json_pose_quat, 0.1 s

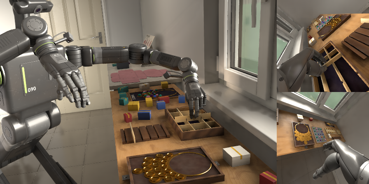R 486 -130 257, 0 0 -100, 100 0 0, 96, tips 15 -12 123, 21 106 124, 4 106 125, -13 107 122, -28 104 102. L 622 362 53, 7 -7 -100, -65 76 -9, 0, tips 16 -39 124, 24 -54 125, 6 -52 125, -10 -43 56, -22 -42 51. Base. Camera 1087 -566 466, -60 75 -28, 79 61 -8
{"right": {"position": [0.486, -0.130, 0.257], "rotation": [0.001, -0.707, -0.707, 0.002], "gripper": 0.096, "thumb": [0.015, -0.012, 0.123], "index": [0.021, 0.106, 0.124], "middle": [0.004, 0.106, 0.125], "ring": [-0.013, 0.107, 0.122], "little": [-0.028, 0.104, 0.102]}, "left": {"position": [0.622, 0.362, 0.053], "rotation": [0.020, -0.346, 0.937, -0.043], "gripper": 0.000, "thumb": [0.016, -0.039, 0.124], "index": [0.024, -0.054, 0.125], "middle": [0.006, -0.052, 0.125], "ring": [-0.010, -0.043, 0.056], "little": [-0.022, -0.042, 0.051]}, "base": [0.000, 0.000, 0.000]}

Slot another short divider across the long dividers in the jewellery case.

{"left": {"position": [0.623, 0.361, 0.052], "rotation": [0.020, -0.346, 0.937, -0.042], "thumb": [0.016, -0.060, 0.115], "index": [0.022, -0.044, 0.121], "middle": [0.005, -0.042, 0.120], "ring": [-0.011, -0.042, 0.056], "little": [-0.021, -0.042, 0.051]}}
